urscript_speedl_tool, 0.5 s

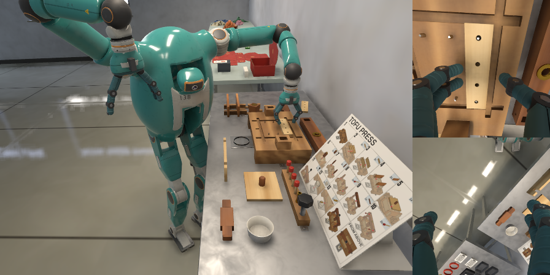R -221 280 695, 0 100 0, 80 0 60, 126, tips 0 -75 146, 12 74 147, -12 74 147. L 355 565 1089, 0 100 1, 100 1 -5, 52, tips 0 35 145, 12 -34 146, -12 -35 146. Base. Camera 1418, -2 51 86, 100 5 0

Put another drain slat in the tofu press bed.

speedl(in_tool([0.000, 0.000, 0.000, 0.00, 0.00, 0.00]), a=5) # right
rq_move(0) # right
set_thumb([0.000, 0.000, 0.000]) # right
set_index([0.000, 0.000, 0.000]) # right
set_middle([0.000, 0.000, 0.000]) # right
speedl(in_tool([0.186, 0.098, -0.013, 0.00, 0.00, 0.13]), a=5) # left
rq_move(144) # left
set_thumb([0.000, 0.003, 0.000]) # left
set_index([0.000, -0.002, 0.000]) # left
set_middle([0.000, 0.000, 0.000]) # left
set_base([0.000, 0.000, 0.000])
